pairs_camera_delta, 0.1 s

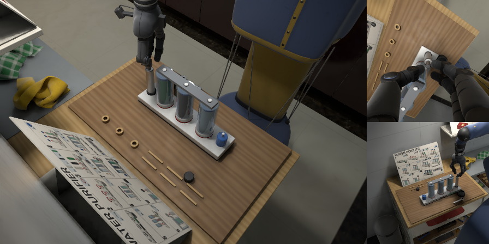R -99 -191 824, -4 58 81, 27 -78 57, 14, tips 0 -19 176, 15 17 178, -15 17 178. Camera 760, 4 -58 -82

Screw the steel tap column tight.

position x=+0 y=-2 z=+2 rotation rx=+0.9 ry=-13.4 rz=-19.2 grip=+1 thumb thumb_x=+0 thumb_y=-1 thumb_z=+0 index index_x=+0 index_y=+0 index_z=+0 middle middle_x=+0 middle_y=-1 middle_z=+0
